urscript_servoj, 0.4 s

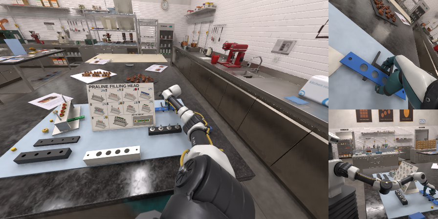R joints 27 62 58 40 -62 23, 422 -761 43, 1 0 -100, 67 -75 0, 56, tips 15 11 125, 24 82 126, 7 82 126, -10 40 66, -22 39 60. Torso joints 346. Base. Head -58 34. Camera 56 -82 563, 41 -70 -58, -85 -53 3
servoj([0.4715, 1.0742, 1.0119, 0.6992, -1.0872, 0.3980])
rq_move(107)
set_thumb([0.015, 0.011, 0.125])
set_index([0.024, 0.082, 0.126])
set_middle([0.007, 0.082, 0.126])
set_ring([-0.010, 0.040, 0.066])
set_little([-0.022, 0.039, 0.060])
set_torso([0.346])
set_base([0.000, 0.000, 0.0000])
set_head([-1.0164, 0.5986])

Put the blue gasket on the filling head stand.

servoj([0.4672, 1.0575, 0.9928, 0.6873, -1.0627, 0.3937])
rq_move(152)
set_thumb([0.015, 0.019, 0.125])
set_index([0.024, 0.072, 0.126])
set_middle([0.007, 0.072, 0.126])
set_ring([-0.010, 0.041, 0.065])
set_little([-0.021, 0.039, 0.059])
